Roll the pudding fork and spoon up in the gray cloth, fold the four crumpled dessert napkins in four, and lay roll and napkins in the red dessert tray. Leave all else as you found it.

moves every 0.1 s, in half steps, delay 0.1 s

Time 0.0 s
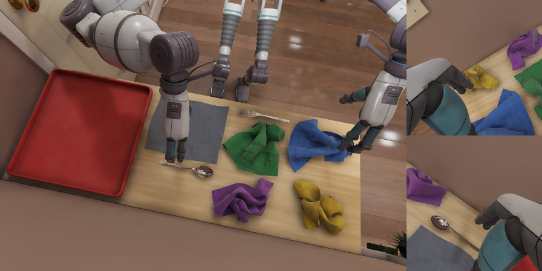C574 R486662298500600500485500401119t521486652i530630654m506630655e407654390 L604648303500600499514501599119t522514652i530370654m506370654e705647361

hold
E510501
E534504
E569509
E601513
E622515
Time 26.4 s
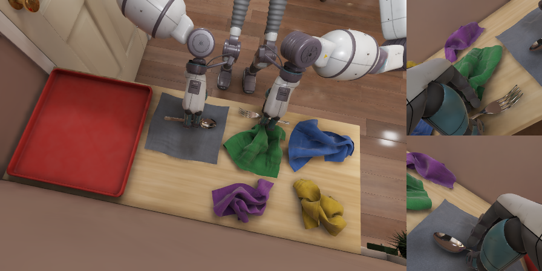C574 R495687319494596474478473406011t521542652i530573654m506574654e415599418 L559688324500600500518500598023t521464653i530421655m506421655e675661372

Rt501497501i500503501m500502500
Rt501496500i500504500m500503500
Rt500497500i500503500
hold
hold
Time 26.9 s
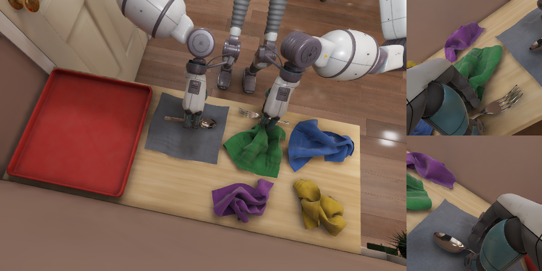C574 R495687319494596474478473406020t521537653i530578654m506578654e415599418 L559688324500600500518500598023t521464653i530421655m506421655e675661372

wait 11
R500494500
R501486502502500499500
R501478502504500499500
R501474502504498501500
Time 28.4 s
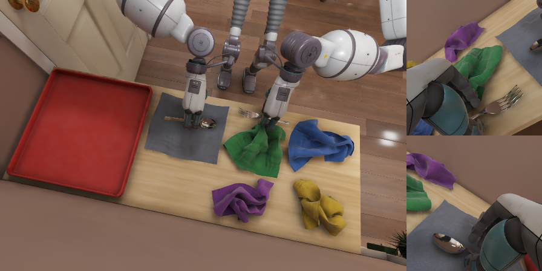C574 R495685319494596474478473406022t521537653i530579655m506579654e414598419 L559688324500600500518500598023t521464653i530421655m506421655e675661372

R500472500504498501500
R497472499506500498500t500498500i500502500m500502500
R495472498508500497500t500496500i500504500m500504500
R490470495508500499500
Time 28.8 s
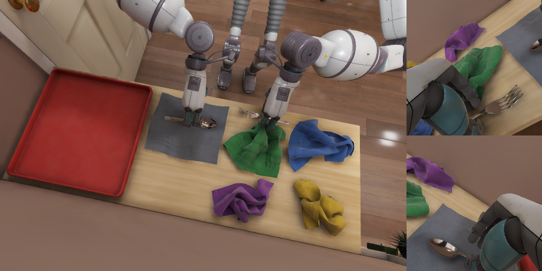C574 R495680319495597477478477405022t521536653i530579655m506579654e414595420 L559688324500600500518500598023t521464653i530421655m506421655e675661372

R481466490510500498500
R474466488512500498500e497470510
R469466486512500498500e494466513
R472470487512500498500
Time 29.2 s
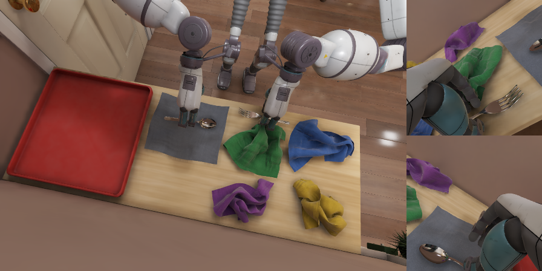C574 R492674318496599484478483404029t521533653i530583655m506583654e413591422 L559688324500600500518500598023t521464653i530421655m506421655e675661372

R475476490509500497500
R482478492508500497500
R490488495
hold
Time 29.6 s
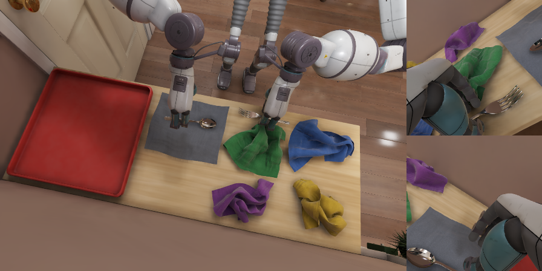C574 R487668316498600491478490403030t521533653i530583655m506583654e412586424 L559688324500600500518500598023t521464653i530421655m506421655e675661371

R500500500
hold
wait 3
L500502500
hold
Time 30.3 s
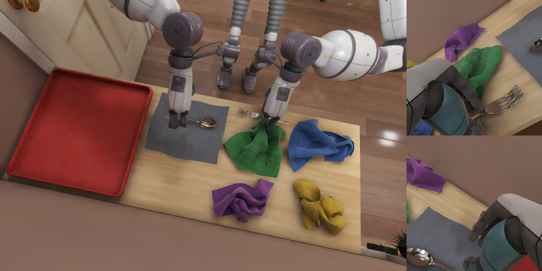C574 R487668316498600491478491403030t521533653i530583655m506583654e412586424 L559688324500600500518500598023t521464653i530421655m506421655e675661371

L500504500
L500504500
L500504500
L499504498
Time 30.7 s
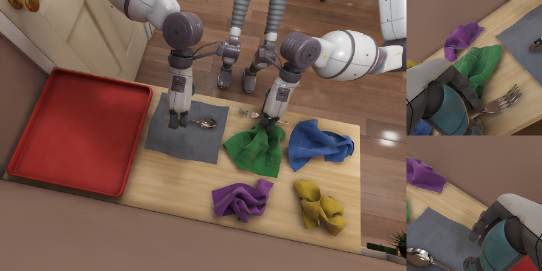C574 R487668316498600491478491403030t521533653i530583655m506583654e412586424 L559689324500600500518500598023t521464653i530421655m506421655e675661372

L499504498
Lt500499500
hold
Li499500500
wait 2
Lt500495500i500503500m500504500
Lt500494500i500505500m500505500
Lm500505500
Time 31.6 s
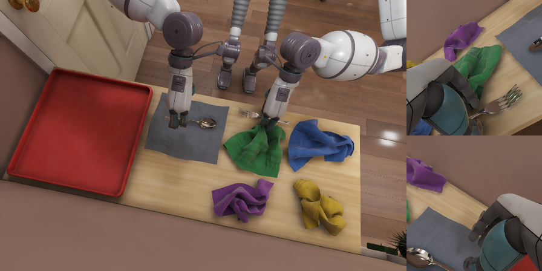C574 R487668316498600491478491403030t521533653i530583655m506583654e412586424 L559689324500600500518500598019t521463654i529423655m506424655e674661372

Lt500493500i500505500m500506500
Lt500493499i500505500m500505500
Lt500492499i500505500m500506500
Lt500492499i500505500m500506500
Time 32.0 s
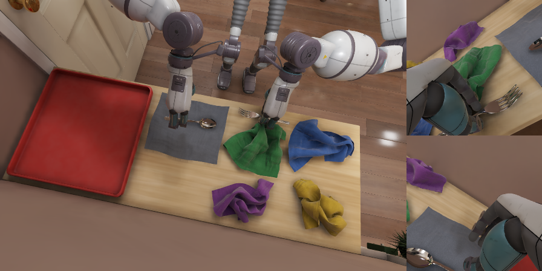C574 R487668316498600491478491403030t521533653i530583655m506583654e412586424 L559689324500600500518500598008t521457654i529428655m506429655e674661372

Li500505500m500506500
Lt501499499i500505500m500500499
Lt501497499i500503500m500502499
L502504499500498500500t501492498i500504498m500504498
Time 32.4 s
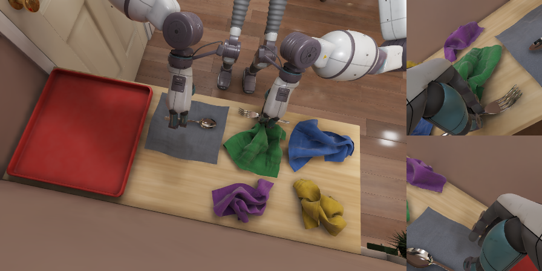C574 R487668316498600491478491403030t521533653i530583655m506583654e412586424 L559689324500600500518500598004t521456654i529433655m506432655e674661372

Lt501487497i500506497m500506498
L501504502t502484495i500508496m500507497
L500506500i500508497
hold
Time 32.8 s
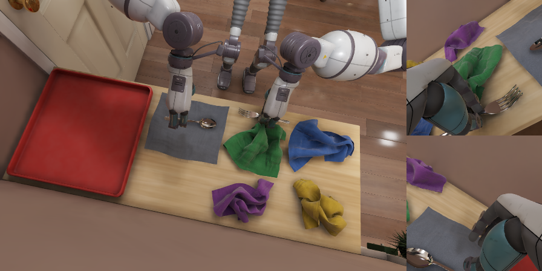C574 R487668316498600491478491403030t521533653i530583655m506583654e412586424 L559689324499600500517500598001t521455654i530433654m505432655e674662372

L500504500
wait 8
L500500500
L500498500
L500496500
L502492499t501488497i500506498m501505498
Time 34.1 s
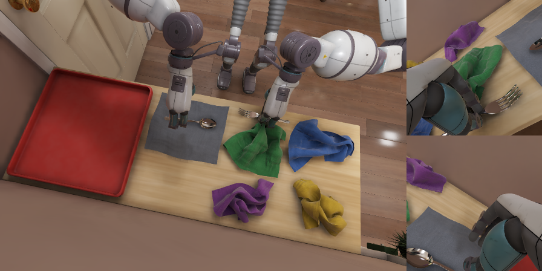C574 R487668316498600491478491403030t521533653i530583655m506583654e412586424 L559689324500600500518500598001t521454653i530433655m505433655e674662372

L502492499t501494498i500503499m501502499
L500492500t501497500
L500490500
L500490500t501496499m500501500
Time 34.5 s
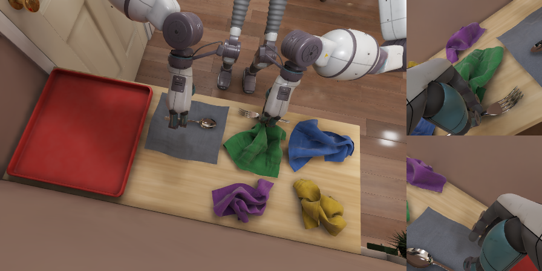C574 R487668316498600491478491403030t521533653i530583655m506583654e412586424 L559687324500600500517500598000t521449652i530435654m506436653e674661371

Lt501494498i499504499
Lt501494498i499505498
Lt501493498m500502500
Lt501492497i500506497m500502499
Lt501494498i500504498m500501499
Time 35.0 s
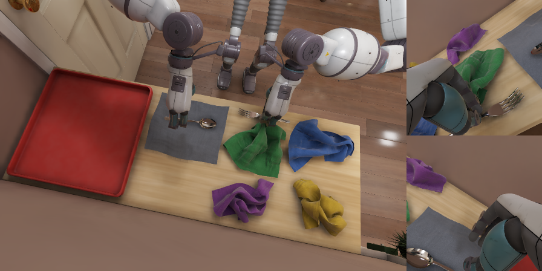C574 R487668316498600491478491403030t521533653i530583655m506583654e412586424 L559686324500600500517500598000t521448652i530435654m506437653e674661371

Lt501500500i500501500m500499500
R503502501501500497500 Li500501500
R510506503502502493500
R517510506503504486500
R523512511504506482500
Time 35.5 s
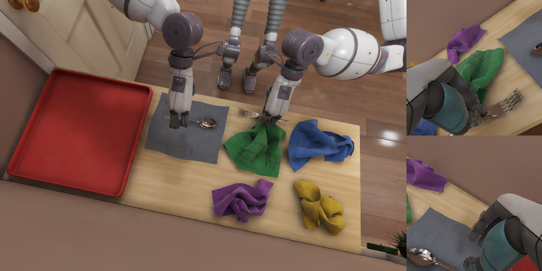C574 R488669316501600492476493403030t521533653i530583655m506583654e412586424 L559686324500600500517500598000t521449652i530434654m506436654e674661371

R531514514506508476500
R538516516508510469500
R545516518510512464500
R551516522513514459500
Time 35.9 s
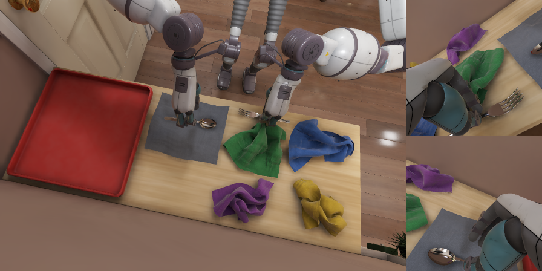C574 R496672319519598496470502405030t521533653i530583655m506583654e412589425 L559686324500600500517500598000t521449652i530434654m506436654e674661371

R556512524513518455500e496516508
R560510525516522450500e493514511
R563504526518524444500
R567500525522528439500
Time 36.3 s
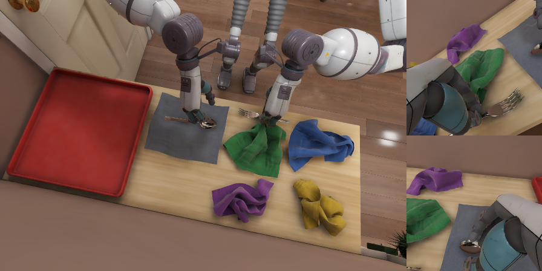C574 R509673324549587501462522410030t521533653i530583655m506583654e411592426 L559686324500600500517500598000t521449652i530434654m506436654e674661371

R566492523525532435500
R564484519528534432500
R559474515531538429500
R552468509534542426500
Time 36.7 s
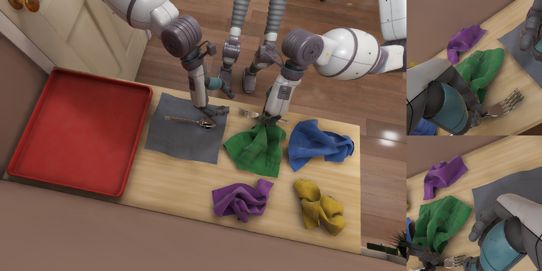C574 R523670329582557499461555426030t521533653i530583655m506583654e410598428 L559686324500600500517500598000t521449652i530434654m506436654e674661371

R544462503538546424500
R533458496541548421500
R519454487545550420500
R504454477548554416500
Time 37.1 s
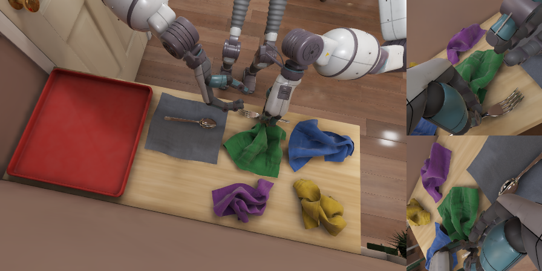C574 R532660328597510478481588456030t521533653i530583655m506583654e409604432 L559686324499600500517500598000t521449652i530434654m506436654e674661371

R490452467549556414500
R474452458551556411500
R456450444548558410500
R438446429545560407500
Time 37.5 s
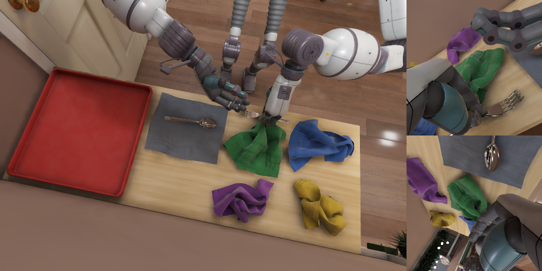C574 R528649319574471440528595489030t521533653i530583655m506583654e408610437 L559686324499600500517500598000t521449652i530434654m506436654e674661371

R420440416536562406500
R406440411526562409500
R393436407518562415500
R384436410511562419500e513540484
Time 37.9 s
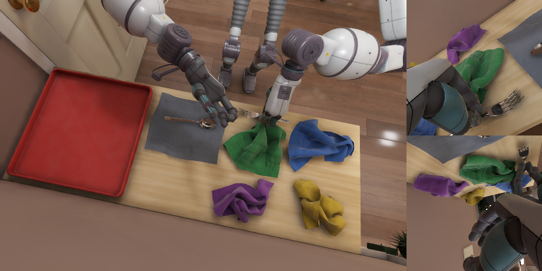C574 R509636301517459410576563485030t521533653i530583655m506583654e408616438 L559686324500600500517500598000t521449652i530434654m506436654e674661371

R374442418505562421500e517544481
R365458432504562424500e519550482
R359472447505564426500e520546480
R355490466505564426500e521546482
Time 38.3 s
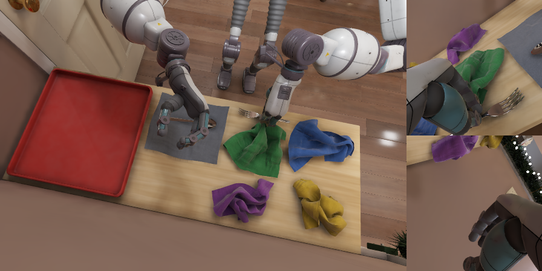C574 R481626285458471414586518452030t521533653i530583655m506583654e411624435 L559686324500600500517500598000t521449652i530434654m506436654e674661371

R357508482505564428500e522548484
R363530499506564430500e522550485
R371548515509564431500e523550487
R383562528511564432500e524550489
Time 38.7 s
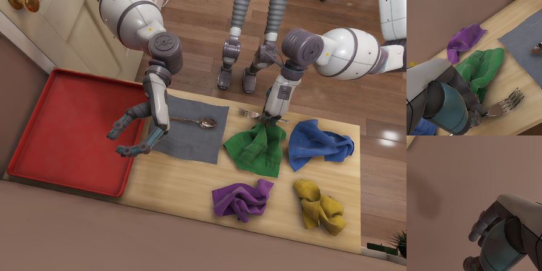C574 R447633285417513445552481417030t521533653i530583655m506583654e416635432 L559686324500600500517500598000t521449652i530434654m506436654e674661371

R396574542512564434500e524550491
R412582556515562435500e525548493
R429588567517560436500e525548497
R446588573520558437500e523544498
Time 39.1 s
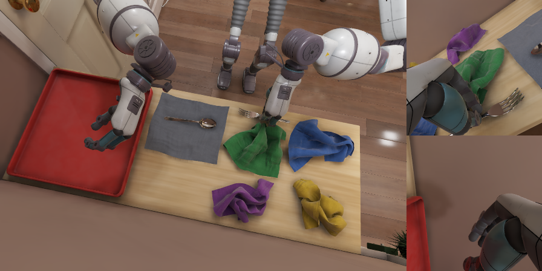C574 R430649295417551480509476403030t521533653i530583655m506583654e419642431 L559686324499600500517500598000t521449652i530434654m506436654e674661371

R465582573522552439500e520538497
R483564559519540442500e516530498
R500540540516526450500e512518498
R513516523511512455500e505506496
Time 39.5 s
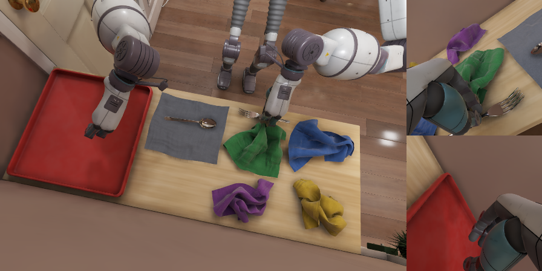C574 R425665310444582512471494405030t521533653i530583655m506583654e423649432 L559686324500600500517500598000t521449652i530434654m506436654e674661371

R520500508506502459500e501498496
R522488496500496464500e496492499
R526478488496494467500e494488500
R527472486493490470500e493486498
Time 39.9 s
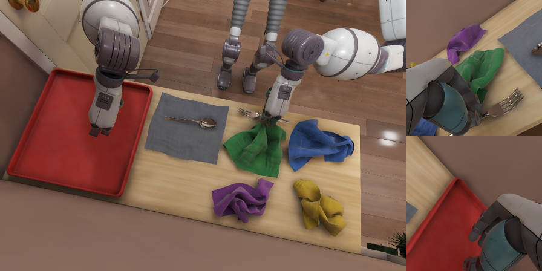C574 R430666311468594515470505405030t521533653i530583655m506583654e423649432 L559685324500600500517500598000t521449652i530434654m506436654e674661371

R526468484492490473500e492486501
R524464483491490476500e492486501
R522464485490490478500e492486501
R521466488491490480500e492488503
